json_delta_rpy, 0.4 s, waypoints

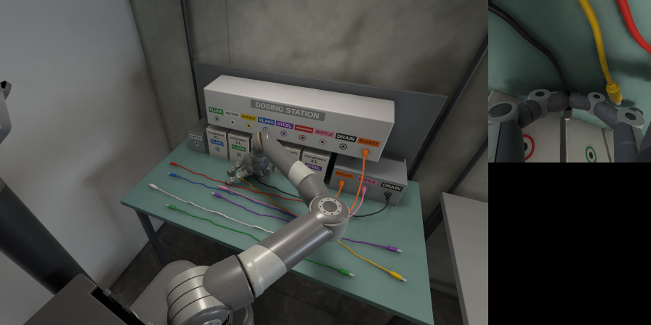R 700 213 828, 22 31 -93, -70 71 7, 0, tips 0 -12 157, 30 124 158, 0 7 160, -30 102 174. Base. Camera -73 -213 1648, 65 40 -65, 50 -86 -2

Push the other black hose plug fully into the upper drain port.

{"arm": {"position": {"x": 0.0, "y": 0.0, "z": 34.0}, "rotation": {"roll": -1.1, "pitch": -1.1, "yaw": -0.7}, "thumb": {"thumb_x": 0.0, "thumb_y": 16.0, "thumb_z": -10.0}, "index": {"index_x": 0.0, "index_y": -13.3, "index_z": 10.6}, "middle": {"middle_x": 0.0, "middle_y": -26.0, "middle_z": -19.0}, "ring": {"ring_x": 0.0, "ring_y": 4.2, "ring_z": -2.1}}, "base": {"forward": 0.1, "left": 0.0, "turn_left": 0.1}}
